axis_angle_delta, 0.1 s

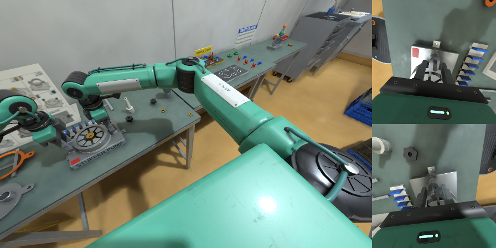R 608 102 79, 0 -1 -100, -99 -14 0, 38. L 584 265 81, 0 0 -100, 99 14 0, 38. Base. Camera 124 -34 522, 56 -31 -77, -48 -88 0

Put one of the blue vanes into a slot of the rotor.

right position: -0.4 -1.4 4.3
left position: 0.1 -0.1 5.3; rotation: -0.32 0.02 -0.95 0.3
base: 0.0 0.0 0.0
